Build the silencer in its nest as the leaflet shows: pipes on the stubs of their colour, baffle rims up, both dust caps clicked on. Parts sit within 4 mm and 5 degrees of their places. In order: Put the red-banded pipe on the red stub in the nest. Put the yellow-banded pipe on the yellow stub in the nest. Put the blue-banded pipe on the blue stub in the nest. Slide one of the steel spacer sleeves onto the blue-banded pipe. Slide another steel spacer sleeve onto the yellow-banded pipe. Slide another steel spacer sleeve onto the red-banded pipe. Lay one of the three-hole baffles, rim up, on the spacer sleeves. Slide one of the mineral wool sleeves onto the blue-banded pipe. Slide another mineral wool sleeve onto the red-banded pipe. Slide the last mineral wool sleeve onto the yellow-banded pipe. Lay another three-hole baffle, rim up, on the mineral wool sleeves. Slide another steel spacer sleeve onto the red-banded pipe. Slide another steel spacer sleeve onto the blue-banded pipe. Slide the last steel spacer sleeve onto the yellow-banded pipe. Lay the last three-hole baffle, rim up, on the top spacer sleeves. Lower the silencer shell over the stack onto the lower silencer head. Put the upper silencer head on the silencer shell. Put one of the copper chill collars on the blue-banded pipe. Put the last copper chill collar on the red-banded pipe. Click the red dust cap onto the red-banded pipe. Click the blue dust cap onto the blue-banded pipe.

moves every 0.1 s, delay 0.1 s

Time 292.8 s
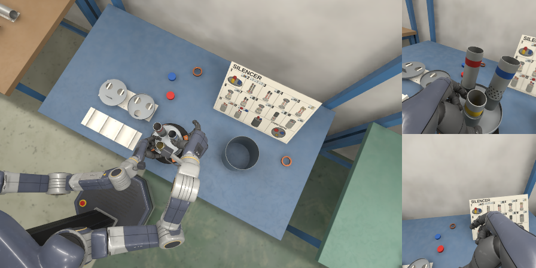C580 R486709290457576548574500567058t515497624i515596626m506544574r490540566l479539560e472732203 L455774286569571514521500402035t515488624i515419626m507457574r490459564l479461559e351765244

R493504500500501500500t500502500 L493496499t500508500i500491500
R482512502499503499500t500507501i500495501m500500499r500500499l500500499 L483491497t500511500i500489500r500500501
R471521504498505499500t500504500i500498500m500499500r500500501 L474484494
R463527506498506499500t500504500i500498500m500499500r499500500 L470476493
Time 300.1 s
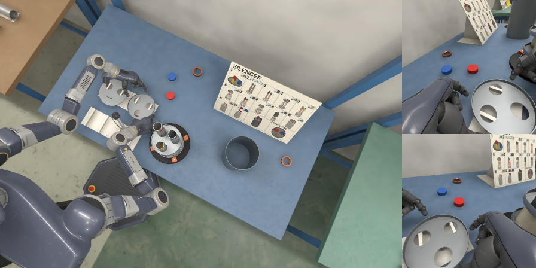C580 R429804326485586548595500531052t515502625i515592625m506544574r490540566l478539560e452768226 L418805360515586452405500470052t514499624i515408626m507457574r490459566l479461560e351760310

R498506501 L500506498
R498501503 L500501496
R498499504 L501499494
R498499505 L501499493
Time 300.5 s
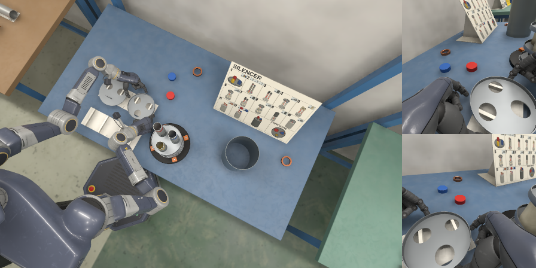C580 R428807327484586548595500531052t515501624i515592625m506544574r490540566l478539560e452768227 L418807359515586452405500470052t514499624i515408626m507457574r490459566l479461560e351760310

R498499505 L502499493
R498500504 L501500493
R497500504t502501500 L501500494500500500500t501499500
R498499503500500500500t504502500 Lt503499500i502502500
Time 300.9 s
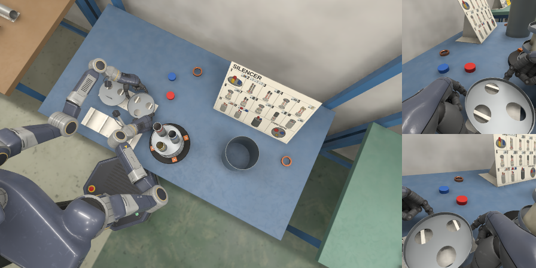C580 R428807329485587548595500531054t512500624i514594625m506544574r490540566l478539560e451769229 L419807357516587453405500469054t513500624i513406625m507457574r490459566l479461560e351762307

Ri502498501 Lt503494501i502506501
Rt506503501i503497501 Lt504487501i502512501m500500497r500500498l500499498
Rt507503501 L500500495t504485501i502514501r500500497l501500497
Rt507504501i503496501 Lt504489501i502511501m500500497l501500497
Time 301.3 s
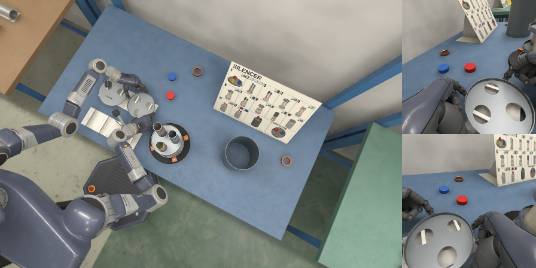C580 R428807329485587547595500530055t511499624i514594625m506544574r490540566l478539560e451769230 L419807357516587453405500469052t512499624i513407625m507457572r490459564l479461559e351762307

Rt508504501i503496501 Lt504493501i502508501m500500497r500500497l501499497
R498497501t508505501i503495501 L501499496t505496501i503505501m500500497r500500497l500500497
R498487501t509505501i503495501 L501488496t505496501i503504501m500500497l500499498
R498474501t509506501i503495501 L501475495t505496501r500499499
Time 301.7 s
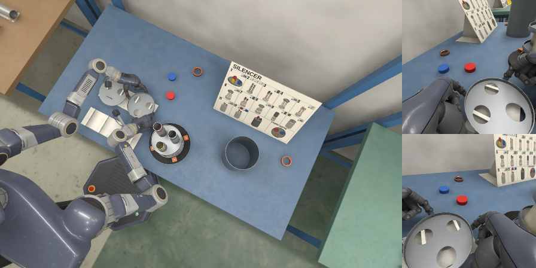C580 R428806329485587547595500530055t513499624i515594625m506544574r490540566l478539560e451769230 L419806357515587453405500469053t511500624i513407625m507456569r490460561l479461555e351762307

R500462500t509506501e507495511 L503463494t505492501i502507501l500499500
R502454499t509507501i503494501e510492514 L505455492t506488501i503512501m500499499r499499499l500499499
R504450499i502494501e510491517 L506450492t506485501i503515501m500499498r499499498l500499498
R504448499t509507501e510490520 L507450492m500500497r500499497
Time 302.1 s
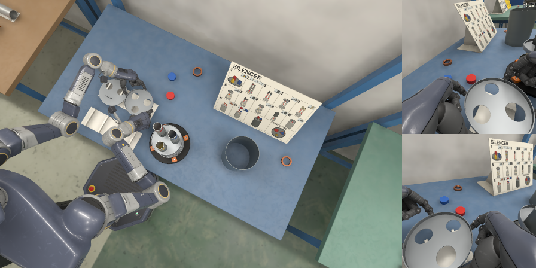C580 R429789328485587547595500530055t514499624i515594625m506544574r490540566l478539560e453767233 L420789357516587454405500468052t511499624i513407625m507456567r490458559l479459554e352761307

R503448499501500500500i502493501e510487524 L507450492t506489501i502512502m500500497l500499498
R503449499t509508501e511485526 L506450492t506491501i502509501m500499498r500499498
R503451500e511483527 L506451492t507493501i503508501m500499499
R503455500i502493501e509482527 L506455492t507488501i503513501
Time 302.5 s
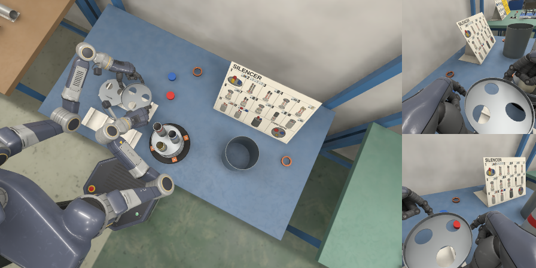C580 R432767327485587547595500530054t514500624i515594625m506544574r490540566l478539560e458762242 L422767356516587453405500468052t510498624i512407625m507455563r490457557l478458552e356757311

R502464500t510509501i502492501e507485522 L505465493t507484501i503518501
R500475500e505488517 L504475493t508485501i503516501
R499486501t510510501 L502486494t508487501i503514501
L501495494t508488501i503513501
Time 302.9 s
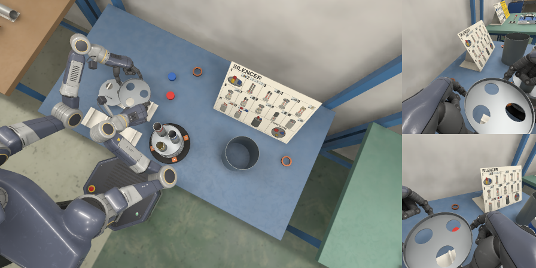C580 R433754326485587547595500530054t514500624i515594625m506544574r490540566l478539560e461755251 L424754355516587453405500469052t510498624i512407625m507455563r490457556l478458551e360751315

Ri501491501 Lt508489501i503512501m500500499
Rt510510501 Li503511501
Rt510511501 Lt508490501 B499500500
Ri502491501 Li503511501 B491500501
R498498501i502490501 Lt509491501i503510501 B476501502
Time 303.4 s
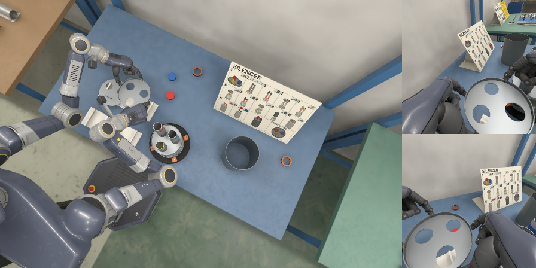C580 R433754326485587547595500530054t514500624i515593625m506544574r490540566l478539560e461755251 L424754355515587453405500469052t510498624i512407625m507455562r490457556l478458551e361750315

B461502502
Rt511512501 B453502502
Lt509492501i503509502 B453502503
Lt509493501 B461501503
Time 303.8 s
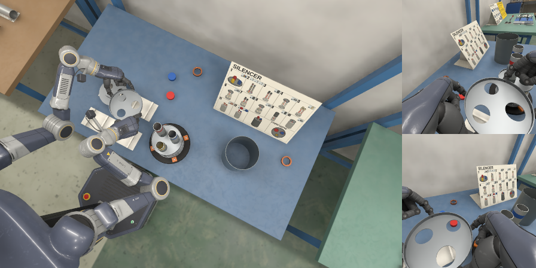C580 R423753310485587547595500531054t514500624i515593625m506544574r490540566l478539560e454755239 L413753339516587453405500468052t511498624i512406625m507455562r490457556l478458551e352751301

Ri502489501 Lm500500501 B475501501
Rt511513501 Lt509488501i503514501
Lt509482501i503520501
hold
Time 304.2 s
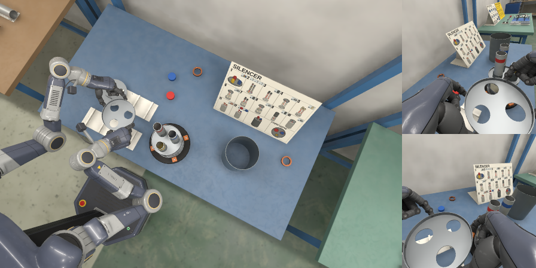C580 R418753303485587547595500531054t515500624i515593625m506544574r490540566l478539560e447755229 L409753331516587453405500468052t510498624i512407625m507455563r490457556l478458551e346750291

Ri502489501
Lt509482500
Rt511514501i502488501
L501499494
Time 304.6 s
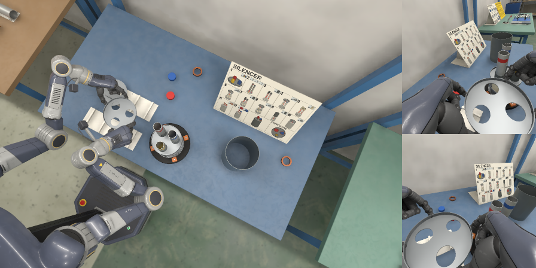C580 R419753304484587547595500532054t515500624i515593625m506544574r490540566l478539560e448755229 L409753332516587453405500468051t511497624i512407625m507455563r490457556l478458551e346750292

hold
Rt511514500i503488501 Lt509485501i503516501m500500499
Lt509486501i503515501
R500496500i503487501 L503496492t509487501i503514501
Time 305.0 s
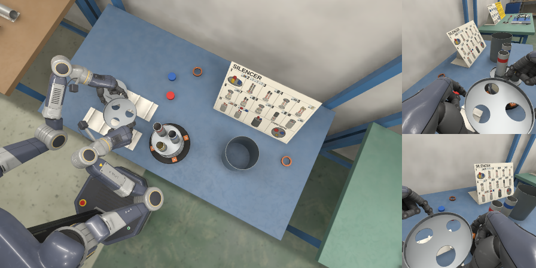C580 R419754304484587547595500532053t515501624i515593625m506544574r490540566l478539560e448755229 L409754333516587453405500468051t510497624i512407625m507455563r490457556l478458551e346750292

R508489495 L512489487500501500500t509486501i503516501
R517481490t510515501 L521482483t510483501i504518501
R525475488501501500500 L529476480499502500500
R530473486e516489492 L534473478
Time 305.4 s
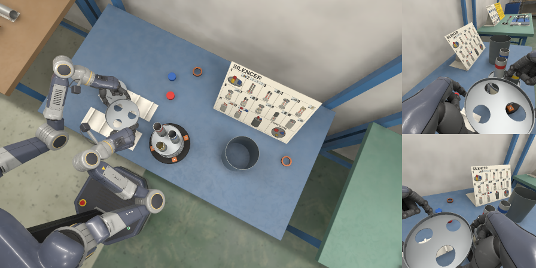C580 R424748300485587547595500531053t516501624i515593625m506544574r490540566l478539560e450754228 L415748329516587453405500468051t511497624i512408625m507455562r490457556l478458551e349748292

R534476484e517491484 L538476476
R537482483t510515500i502486501e514496477 L540482475t510483500
R539489482e510502470 L542489473
R540494481e506505467 L543494473
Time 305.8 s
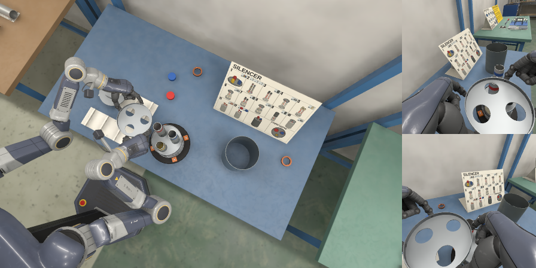C580 R441739292485587547595500531053t516501624i515593625m506544574r490540566l478539560e456751220 L431739321515587453405500469051t511497625i512408625m507455562r490457556l478458551e357741291

R540496481e502506467 L544496473
R539497482t509515501e499506469 L543497474t509485501i503517501
R535500484501501500500e497506473 L538499475t509486501i503516501
R527503487i502485501e495507479 L531503479i503515501
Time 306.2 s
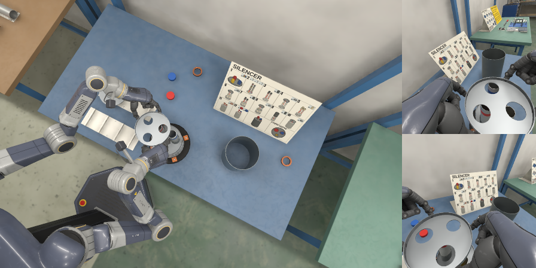C580 R459738283485587547595500531053t516501624i515593625m506544574r490540566l478539560e458754205 L450739312515587453405499469051t511497624i512408625m507455562r490457556l478458551e365734287

R515508494t509516501e491509486 L518508485t509484500i503518500
R504511499e490509492 L507510490t509483500
R498507502t509516500e494505497 L501506493
Lt509486500i503515501l500500499
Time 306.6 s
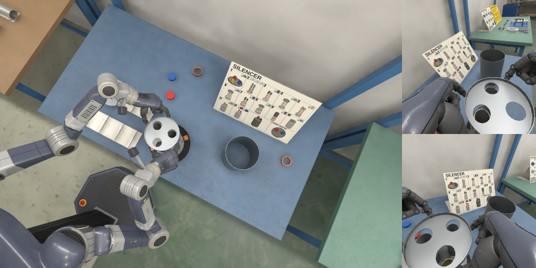C580 R466742280485587547595500530052t515501625i515592625m506544574r490540566l478539560e454758198 L457742309515587453405499469050t511497624i512408625m507455562r490457556l478458551e368732285

Rt509515500 L501499494t509491501i503510502
L501499493t508494501i503507501
R496501502t508515500 L500499493500501499500t506497501i503505501m500500501l501500501
R496505502502499500500 L499502493502500499500t507494501i503509501m500501503r500501502l501501502
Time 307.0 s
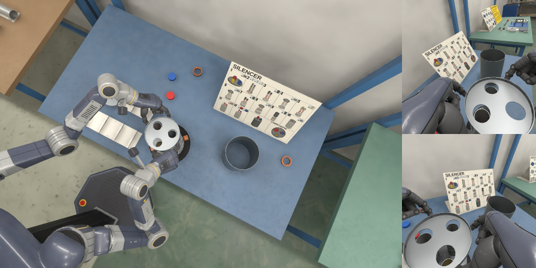C580 R466742280485587548595500530051t515502624i515592625m506544574r490540566l478539560e454758197 L457743309515587453405500469052t512498624i512407625m507455562r490457556l478458551e368733285

R496507502503498500500 L498503493502499500500t507488500i503514501
L498501493501499500500t507483500i504518501m500500501r499500500
Rt508514500 Lt507485500i504516501m500499499r500499499l500499499
R497499503501499499500 Lt507490501i504513501m500499498r500499498
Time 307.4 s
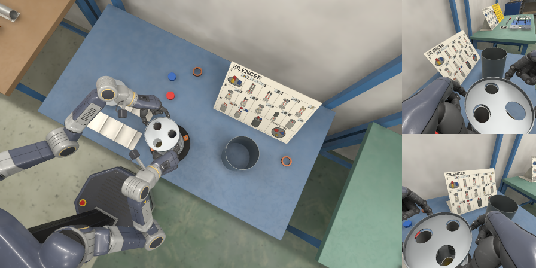C580 R466744280484586549595500531051t515502624i515592625m506544574r490540566l478539560e450761195 L456744309516588456405501467050t512497624i512407625m507456565r490458558l478459552e367735284

Rt508514501i503487501 Lt507494501i503509501
R496499502501500500500 Lt507496501i503506501
L500499493t506498501i503504501m500501501r500501501l501501501
R496500502 L500500493t505498501i503503501m500501503r500501503l501501502
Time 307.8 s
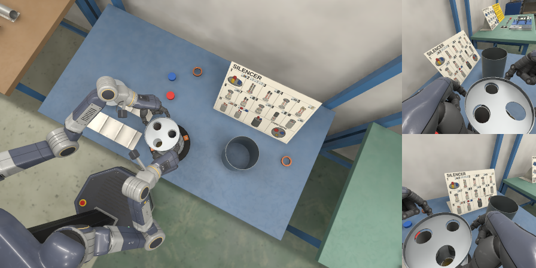C580 R466744280484585550595499531052t515502625i515592626m506544574r490540566l478539560e450761195 L456744309516588456406501467052t512498624i512407625m507455563r490457556l478458551e367735284

R496502503501499500500i502487500 L499502494500501499500t506496501i503505501m500501504r500501503l501501503
R496505503 L499505494t506492501i503510502
R496507502 L500506494t507486500i504516501m500499500l500500501
Lt507483500i504519501m500499498r500499498l500499498
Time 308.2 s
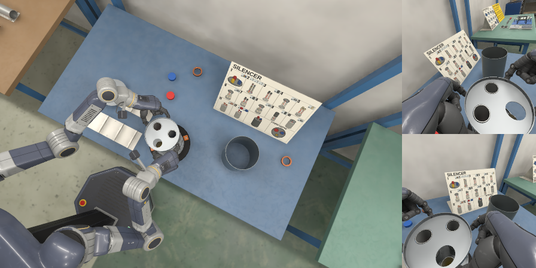C580 R466746280484585550595499532052t515501625i515591625m506544574r490540566l478539560e448762194 L456746309516589457406501467051t511498624i512407625m507456567r490458560l479459554e366737283

Lt507483500m500500497
Rt508514500 Lt506486501i503515501m500500497r500499497
Lt506491501i503511501l500500499
R496502503i502488501 L500501494t506496501i503506501
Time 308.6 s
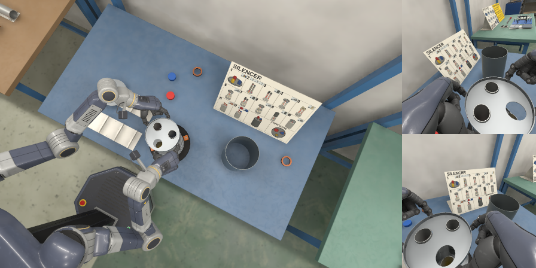C580 R466747280484585550595499532052t515501624i515591625m506544574r490540566l478539560e447763194 L456747309516589457406501467050t511497624i512408625m507455564r490457557l478458552e366737283

R496509503 L500509494m500500501
R496517502i502489501 L500516494t506492501i503509501r500500501
R496521502 L500519494t507487501i504514501
R497520502t507514501 L500520494t507484500i504517501m500500499r499500500
